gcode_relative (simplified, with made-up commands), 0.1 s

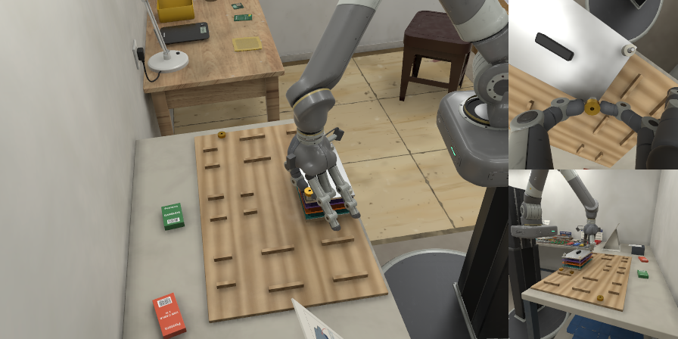R 497 109 100, 0 0 -100, -60 80 0, 22, tips 0 -26 158, 30 123 158, 0 20 160, -30 123 159. Base. Camera 560 1025 966, 6 -76 -65, -100 -2 -7

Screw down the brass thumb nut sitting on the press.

G91 G1 X-0.1 Y0.5 Z-0.2 A0.0 B0.0 C-11.3 S5.8
M100 (thumb) 0.0 1.1 -0.2
M100 (index) 0.0 -1.7 1.2
M100 (middle) 0.0 -1.5 -0.8
M100 (ring) 0.0 -2.1 1.3
